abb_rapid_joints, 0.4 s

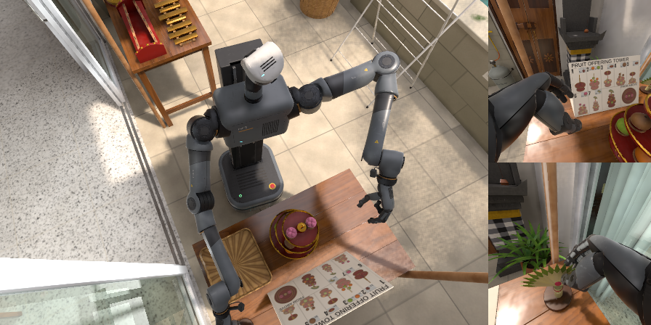R joints 49 27 -26 44 25 -36 67, 836 -305 118, 39 39 -83, 79 -61 8, 15, tips 17 31 123, 25 64 124, 6 61 124, -13 40 66. L joints 78 113 -87 130 84 -25 69, 553 301 302, 14 -56 -82, -97 -24 0, 49, tips 17 -14 124, 27 -80 125, 6 -80 125, -13 -40 66. Torso joints 625. Base. Camera 616 -182 1335, -36 8 -93, 29 96 -3
T_ROB_R: MoveAbsJ [49.4,27.2,-25.7,44.3,24.7,-36.1,67.1], vmax, fine, tool0;
T_ROB_R: g_MoveTo 15.1;
T_ROB_R: Set_thumb [17.0,30.7,123.4];
T_ROB_R: Set_index [25.1,64.0,124.2];
T_ROB_R: Set_middle [5.6,60.7,124.4];
T_ROB_R: Set_ring [-13.1,40.1,66.4];
T_ROB_L: MoveAbsJ [77.6,112.7,-86.5,130.0,84.5,-24.8,68.7], vmax, fine, tool0;
T_ROB_L: g_MoveTo 49.3;
T_ROB_L: Set_thumb [17.0,-13.9,123.7];
T_ROB_L: Set_index [26.5,-79.5,124.9];
T_ROB_L: Set_middle [5.6,-79.7,124.9];
T_ROB_L: Set_ring [-13.1,-40.4,66.3];
Set_torso [625.2];
Set_base [0.0,0.0,0.0];

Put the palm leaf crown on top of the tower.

T_ROB_R: MoveAbsJ [47.2,27.5,-25.2,48.2,22.8,-37.6,68.7], vmax, fine, tool0;
T_ROB_R: g_MoveTo 2.6;
T_ROB_R: Set_thumb [17.0,37.2,123.4];
T_ROB_R: Set_index [24.9,58.1,124.3];
T_ROB_R: Set_middle [5.6,52.5,124.5];
T_ROB_R: Set_ring [-13.1,39.3,66.8];
T_ROB_L: Set_thumb [17.0,-13.6,123.7];
T_ROB_L: Set_index [26.1,-79.2,124.9];
T_ROB_L: Set_middle [5.6,-79.8,124.9];
T_ROB_L: Set_ring [-13.3,-40.4,66.4];
